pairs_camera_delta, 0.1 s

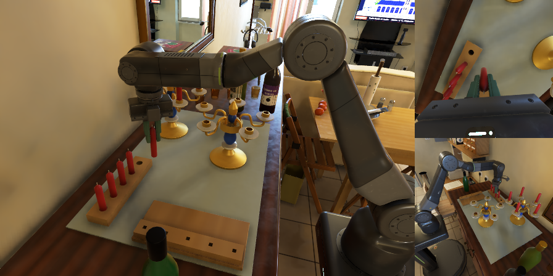R -157 -2 748, -5 83 55, 93 -16 33, 17. Base. Camera 563, 4 -84 -54

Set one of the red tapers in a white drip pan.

position x=+53 y=-9 z=-31 rotation rx=+0.1 ry=+0.2 rz=-0.2 grip=-4 | base forward=+0 left=+0 turn_left=+0.0
